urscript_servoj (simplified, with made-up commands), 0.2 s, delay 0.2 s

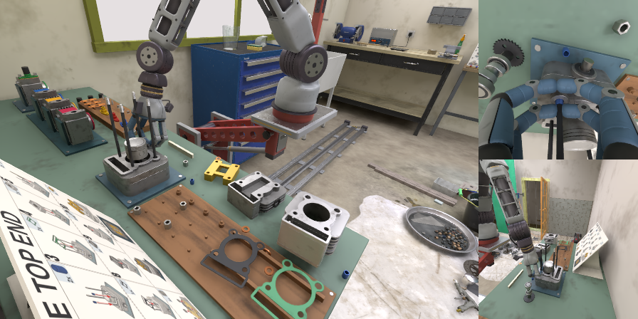R joints 114 35 115 37 18 -162, 106 -531 71, 7 -31 -95, 97 25 -1, 0, tips 18 -8 130, 18 5 130, -18 11 127, -18 -8 127. Torso joints 395. Camera 717 -840 445, -53 66 -53, 75 66 7
servoj([1.9825, 0.6163, 2.0138, 0.6471, 0.3131, -2.8323])
rq_move(255)
set_thumb([0.018, -0.008, 0.130])
set_index([0.018, 0.005, 0.130])
set_middle([-0.018, 0.011, 0.127])
set_ring([-0.018, -0.008, 0.127])
set_torso([0.395])

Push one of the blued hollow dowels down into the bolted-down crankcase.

servoj([1.9801, 0.6587, 2.0084, 0.6723, 0.2923, -2.8602])
set_thumb([0.018, 0.001, 0.124])
set_index([0.018, -0.008, 0.122])
set_middle([-0.018, -0.005, 0.122])
set_ring([-0.018, 0.006, 0.122])
